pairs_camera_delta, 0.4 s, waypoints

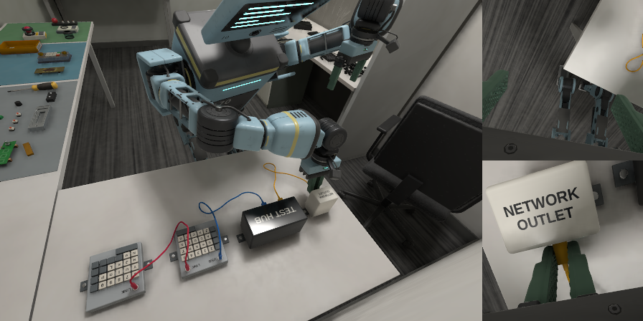R 239 93 732, -1 80 60, -94 19 -27, 13. L 330 -257 714, -8 68 72, -81 38 -44, 110. Base. Camera 628, 8 -68 -73

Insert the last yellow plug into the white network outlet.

R: position x=+3 y=+8 z=-9 rotation rx=-0.5 ry=+0.0 rz=-0.1 grip=-13 | L: position x=+0 y=+0 z=+0 | base forward=+0 left=+0 turn_left=+0.0
